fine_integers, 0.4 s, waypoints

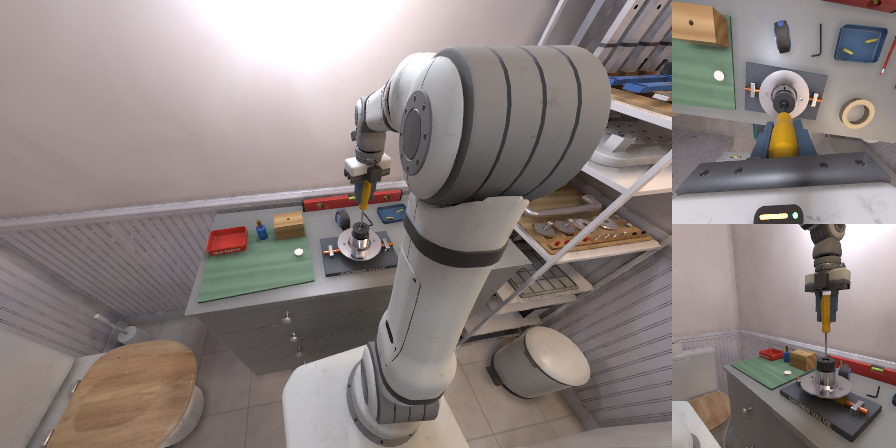R 473 -93 261, -1 0 -100, 12 -99 0, 27. Base. Camera 1 127 664, 68 -20 -70, -28 -96 0
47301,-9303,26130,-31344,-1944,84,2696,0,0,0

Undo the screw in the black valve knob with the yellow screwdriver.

47266,-9290,25911,-30940,-5464,30,13,12,0,-5
